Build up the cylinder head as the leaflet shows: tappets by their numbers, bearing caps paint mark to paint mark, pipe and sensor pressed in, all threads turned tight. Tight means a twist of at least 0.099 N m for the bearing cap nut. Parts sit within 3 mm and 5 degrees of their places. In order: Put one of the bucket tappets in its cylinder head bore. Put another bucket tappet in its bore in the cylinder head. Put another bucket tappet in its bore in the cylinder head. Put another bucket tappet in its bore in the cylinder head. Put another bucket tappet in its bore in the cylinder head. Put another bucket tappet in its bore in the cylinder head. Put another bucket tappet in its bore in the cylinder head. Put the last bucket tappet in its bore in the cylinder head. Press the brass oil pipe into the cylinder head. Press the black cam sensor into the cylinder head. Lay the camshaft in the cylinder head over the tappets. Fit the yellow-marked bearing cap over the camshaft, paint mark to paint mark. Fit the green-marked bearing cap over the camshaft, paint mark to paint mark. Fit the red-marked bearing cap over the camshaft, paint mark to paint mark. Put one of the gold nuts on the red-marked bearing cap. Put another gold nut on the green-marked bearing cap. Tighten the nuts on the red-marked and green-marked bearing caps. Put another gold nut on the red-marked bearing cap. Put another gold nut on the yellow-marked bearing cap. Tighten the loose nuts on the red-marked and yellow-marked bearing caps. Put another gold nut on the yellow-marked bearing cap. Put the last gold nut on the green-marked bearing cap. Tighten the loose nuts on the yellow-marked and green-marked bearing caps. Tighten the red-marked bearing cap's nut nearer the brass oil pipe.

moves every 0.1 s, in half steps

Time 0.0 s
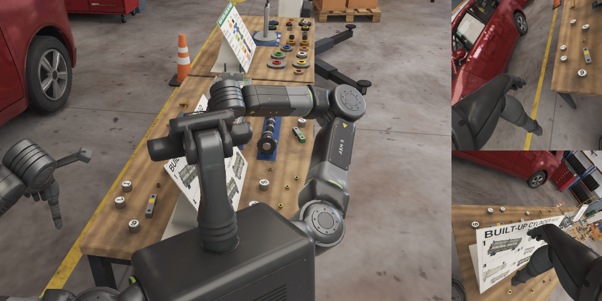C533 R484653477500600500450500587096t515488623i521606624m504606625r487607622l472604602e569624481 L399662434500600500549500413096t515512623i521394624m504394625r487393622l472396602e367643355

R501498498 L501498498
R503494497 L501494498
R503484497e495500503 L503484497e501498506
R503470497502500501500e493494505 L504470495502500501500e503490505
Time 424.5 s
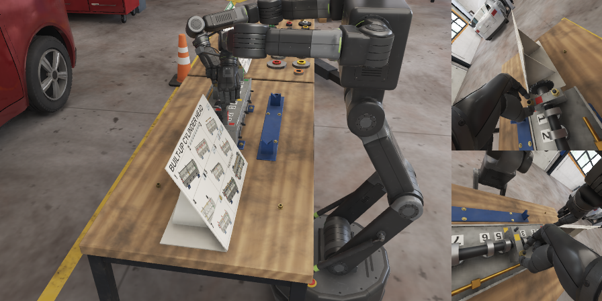C533 R489671629501600499562499421008t515531624i515563625m506543574r490541566l479539559e543612667 L497671578500600500503500600008t515470625i515437626m507457574r490460566l478461559e517598534

hold
R501498498502498501500t500503500i500496500 L502498501500500500500t501495500i501505500
R501498498502488501500t500504500i500495500 L501498498500496500500t501494500i501506500e501494506
R503498500502482501500t500504500i501495500 Lt500494500i501507500e501488508
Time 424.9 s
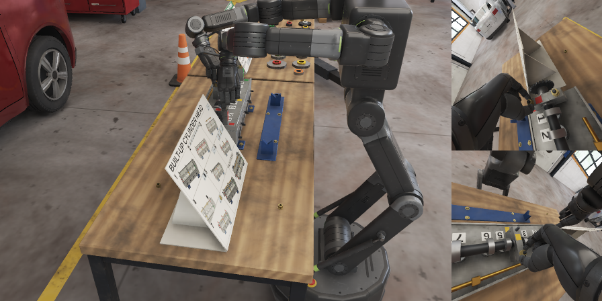C533 R489671629500600500566500425003t515533624i516559626m506543574r490541566l479539559e542612666 L497671578500600500501500600003t515467625i516441626m507457574r490460566l478461559e517598534

Rt500504500i501495500 Lt500498499i500503499
R501498498500498500500t500502499i500497499 Lt501491497i501509497m500500499r500500499l501499499e502486504
R501498498500504500500t500508498i501491497m500500498r500500499l500500499 L503500500500504500500t502484494i503514494m500500497r500500497l501499498
R503498500500518500500t501514495i502485494m500500497r500500497l500500497 L503498500500518500500t502481493i503516493l501500497
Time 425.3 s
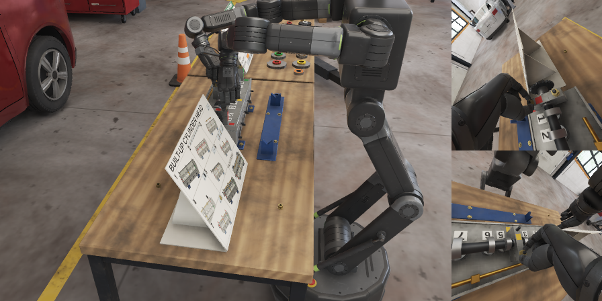C533 R489671629500600500566500425002t515534624i516558626m506543573r490541565l479539559e542612664 L497671578500600500504500600001t515465624i517443626m507456572r490460564l479460558e517595535

R503498500500552500500t501516494i503483493m500500497 L501498498500550500500i503516493m500500497r500500497l501500497
R503498500500582500500t502517494i503483493m500500497r500500497l501500497 L500498497500580500500i502517493m500500497r500500497
R502496501499596502500m500500497r500500497e556504599 L500496497500594500500m500500497r500500497l500500498
R500496500499600502500m500500497l501501498 L501496498500596500500i502516494m500500497r500500497l500500498
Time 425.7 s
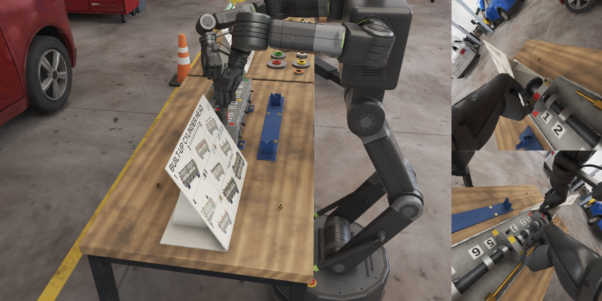C533 R489671629500600501513501401000t514535624i516557625m506543569r490540561l479539555e550613680 L497671578500600500559500581001t515465624i516443625m507456568r490460561l479461555e517590530

R500496500500602500500m500500497r500500497l500500498e557484579 L501498498502596501500
R500496500499596502500 L500498497502592501500m500500497r500499497l500499498
R501496498499584502500m500500497r500501497l500500498e538458546 L500498497500582500500
R503496500499574502500 L500498500500570500500m500500497l500499498
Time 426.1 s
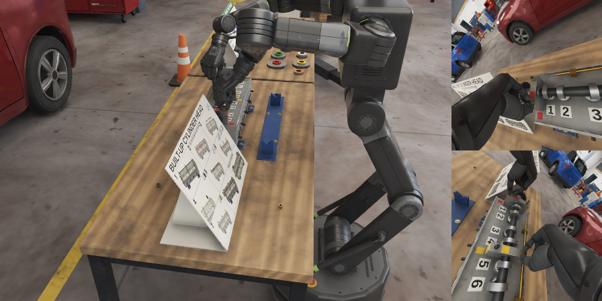C533 R489671629500600501450501414001t514535624i516557625m506544566r490541558l479540553e560608694 L497671578500600499596500529001t515465624i516443625m507456565r490460558l479460552e519585518

R502496501499570502500m500500497r500501498l500501498e512448517 L500498500500564500500
R503496500499566502500 L501498498502562501500m500499498r500499499l500499499e513492449
R504496498500562500500 L501496498502560501500
R501498498501564498500t504516495m500501499r499501499l500501499e508540506 L500498500501562498500
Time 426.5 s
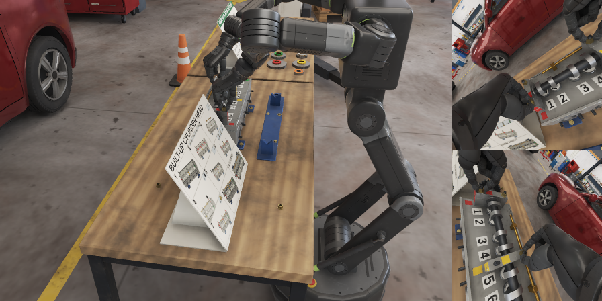C533 R489671629500600500416500446001t514535624i516557625m506544564r490541557l478541551e561597696 L496671578500600499599500483001t515465624i516443625m507455563r490459557l478459551e521583507

R503500500500576500500e507592503 L500498500501572498500i503517493r499499499e520508434
R503498503500588500500 L500498500501582498500e522518428
R502498501502582501500e477534474 L501498498502578501500e519520441
R501498498502564501500 L501498498502562501500e513512464
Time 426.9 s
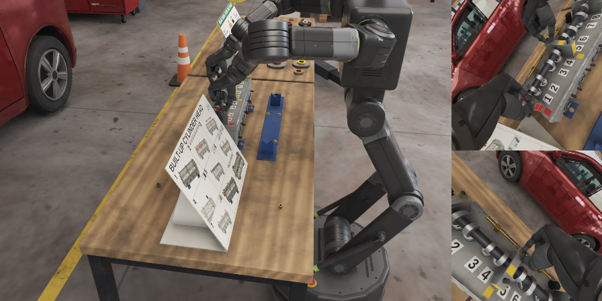C533 R489671629500600500400500501001t515535624i516558625m506545563r490542556l478541551e560610694 L496671578500600500575500434001t516465624i516443625m507455563r490458556l478459551e525585494

R503498500500538500500 L500496500502534501500
L500496500500512500500
hold
hold
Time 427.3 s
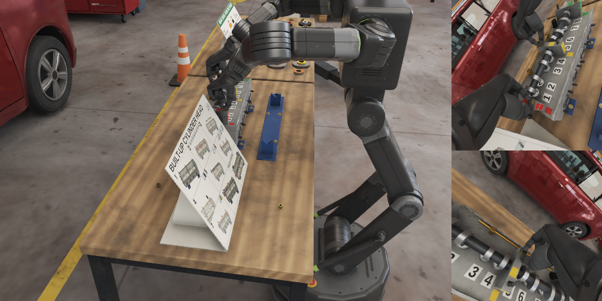C533 R489671629500600499401500512001t514535624i516558625m506545563r490542556l478541551e558611692 L496671578500600500568500426001t516465624i516443625m507455563r490458556l478459551e526586492

Rt503512496i502487496r500501500 L502498501500498500500t500487496i502513496r500499500
R503498500500498500500t501504499i501496499 Lt500495499i501504499
Rt500499500i500501500r500499500 L503496500500496500500t500501500i500499500r500501500
R502498501500494500500t500499500r500499500 L501496498500494500500t500501500i500499500r500501500
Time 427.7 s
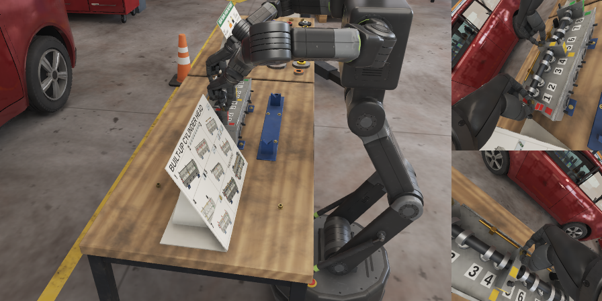C533 R489671629500600499401500511003t514534624i516559626m506545563r490542556l478541551e558611692 L496671578500600500569500428004t516467625i516441626m507455563r490458556l478459551e526586492

R500498500502480501500t500498500i499501500 L503498500500478500500t500501500i499498500
R501496498502466501500t500498500i499502500 L503498500500460500500t500502500i499498500
R503496500500466500500t500495500i499505500m500500502r500500501l500499501 L503498500500458500500t500505499i499494499m500500502r500500501l500501501
R502498501500472500500t501496500m500499505r500498503l500499503 L503498500500466500500t499504500m500500504r500501502l501502503
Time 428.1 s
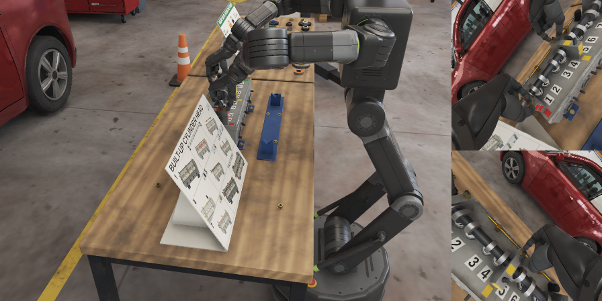C533 R489671629500600500401500489009t514530624i515563626m507545564r490542557l478541551e561611694 L496671578500600500585500448009t516471624i515438625m507455564r490459557l478459552e525589493

R502498501500484500500i500504500m500499504r500499506l501498506 L502498501500480500500m500501504r500501506l501502505
Rm500498505 Lm500502505r500501504
Rm500498504r500500503 L501498498m499500504r500500503
Rm500499504r500500502l500500502 Lm499500503r500500502l500500502
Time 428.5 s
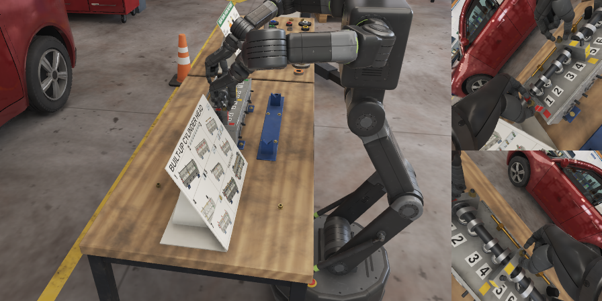C533 R488671630500600500401500484010t515528624i515565626m507542571r490540562l479539557e561610695 L496671578500600500588500453012t515472625i515435625m506456570r490460562l479461556e524590494

Rt500503500i500496500m500501504r500500504l500500503 L501498498500502500500t500496500i500501501m499500505r500500504l500500504
R501498498500506500500t500505500i500494500 L504498498500508500500t500494500i501503501m500500504r500500504
R501500498500510500500i500493500 L504500498500514500500i501505500e504492495
Rt500504500i501493500 L504500498500512500500t500495500i501507500
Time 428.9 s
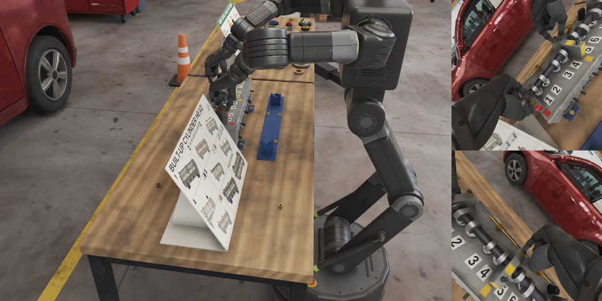C533 R488671629500600500401500489004t515532624i516559626m507543574r490540566l478539559e561611695 L496671578500600500585500447005t515467625i516438626m506456574r490460566l478461560e525589493

Rt500499500i501493500 L503498500500506500500t500495500i500506500
R501496498500502500500t500503499i501495498 Lt499500500i500506500
Rt501512496i502487494m500500498r500500498l501500498 Lt500495498i501506498
Rt503521492i504480490m500500497r500500497 L503500500500502500500t501486495i502514495m500500498r500500498l500500498
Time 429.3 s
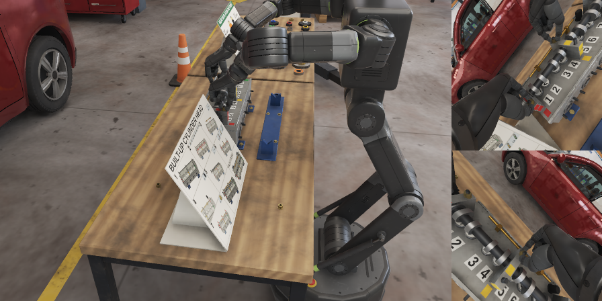C533 R488671629500600500401500490002t515533624i516556625m507543573r490541565l479539558e561611694 L496671578500600500584500446002t515466625i516442626m506456574r490460566l478461560e525589493

R504498498500506500500t502524491i504478490m500500497r500500497l501500497 L503498500500506500500t503477491i504521491m500500497r500500497l501500497
R504496498500528500500m500500497r500500497 L503498500500526500500t503475490i504522490m500500497r500500497
R503496497500552500500t505521492m500500497r500500497l501500497e476506473 L503498500500548500500i503523489m500500497r500500497l501499497
R503496500500562500500t508521492i501478490m500500497r500500497 L503498500500558500500m500500497r500500497e508488486
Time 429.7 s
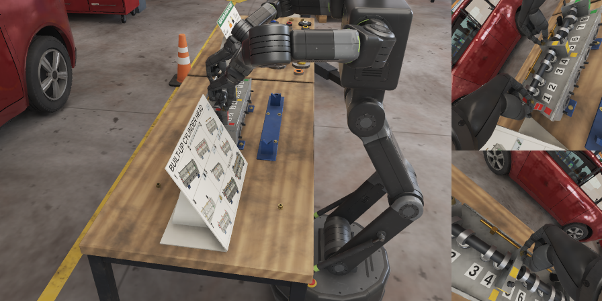C533 R488671629500600500401500516000t510535623i518556625m507543569r490540561l479539555e558612692 L497671578500600499568499427000t515464624i517442626m506456570r490460562l479460556e526587492

R502496501502564501500t510521492m500500497r500500497l500500498 L503498500500558500500i503523490m500500497r500500497l500500498e507502485
R503496500502560501500m500500497r500501497l500500498 L504498498500554500500m500500497r500500497l500500498
R504496501500556500500 L503498500502552501500e499496504
R504498501500554500500t509521492m500500497r500501498l500501498 L502498501502550501500m500500497r500499497l500499498e499530492
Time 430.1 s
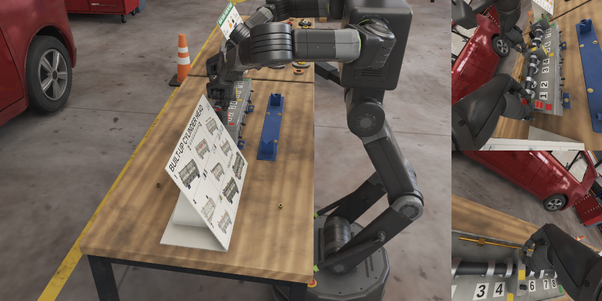C533 R488671629500600499417500556000t512535623i518556625m507543565r490541558l479539553e552614684 L496671578500600500535500406000t517464624i516442626m506456567r490460559l479460554e527586490

R503498500501556498500 L502496501500552500500e501566480
R503496500501558498500e472506452 L504498501500556500500m500500497l500499498
R504496498500558500500t510522491m500501499r500501499l500501499 L504498501500554500500
R506496499500550500500 L504496501502546501500t498477491m500499498r500499499l500499499
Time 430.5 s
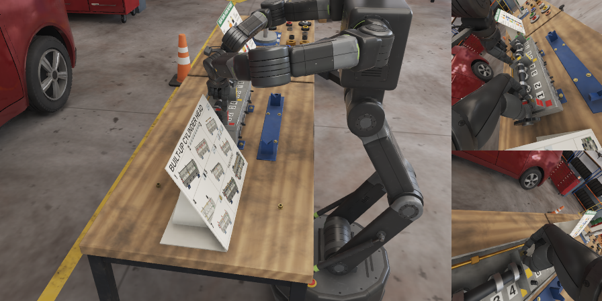C533 R488671629500600500448500585000t511535623i518556625m507544563r490542557l478541551e547616674 L496671578500600500498500400000t520464624i516442626m506456564r490459557l478459552e527598488

R506496499500528500500t512522491m500501499l500501499 L507496501502528501500
Rt513521492r499501499
Lt496478491i505524489r499499499
Rt514521491
